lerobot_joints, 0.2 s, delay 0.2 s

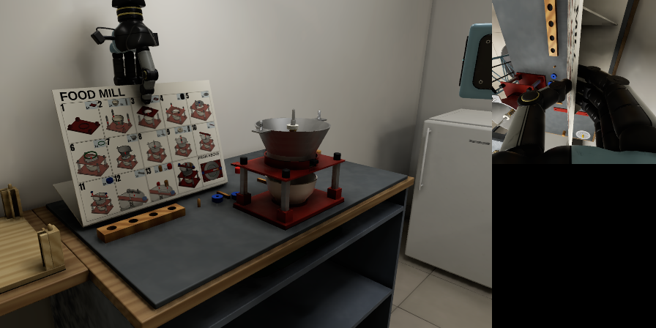R joints 4 55 10 68 -6 65 22, 860 41 287, -15 4 -99, 95 -28 -16, 0, tips 0 -14 174, 30 6 176, 0 6 176, -30 6 176. Torso joints 687. Base. Camera 175 722 393, 47 -83 -29, -87 -50 0
{"j1.pos": 3.5, "j2.pos": 55.4, "j3.pos": 10.0, "j4.pos": 68.4, "j5.pos": -5.8, "j6.pos": 65.3, "j7.pos": 22.4, "grip.pos": 0, "thumb_x.pos": 0.0, "thumb_y.pos": -14.2, "thumb_z.pos": 174.2, "index_x.pos": 30.3, "index_y.pos": 6.5, "index_z.pos": 176.3, "middle_x.pos": 0.0, "middle_y.pos": 6.4, "middle_z.pos": 176.4, "ring_x.pos": -30.3, "ring_y.pos": 6.3, "ring_z.pos": 176.4, "t1.pos": 687.2, "forward.pos": 0.0, "left.pos": 0.0, "turn_left.pos": 0.0}

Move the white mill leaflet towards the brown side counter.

{"j1.pos": 3.5, "j2.pos": 55.8, "j3.pos": 10.0, "j4.pos": 68.6, "j5.pos": -5.8, "j6.pos": 64.6, "j7.pos": 22.3, "grip.pos": 0, "thumb_x.pos": 0.0, "thumb_y.pos": 4.1, "thumb_z.pos": 165.1, "index_x.pos": 30.3, "index_y.pos": -3.2, "index_z.pos": 171.9, "middle_x.pos": 0.0, "middle_y.pos": -3.4, "middle_z.pos": 172.1, "ring_x.pos": -30.3, "ring_y.pos": -3.3, "ring_z.pos": 172.0, "t1.pos": 687.3, "forward.pos": 0.0, "left.pos": 0.0, "turn_left.pos": 0.0}
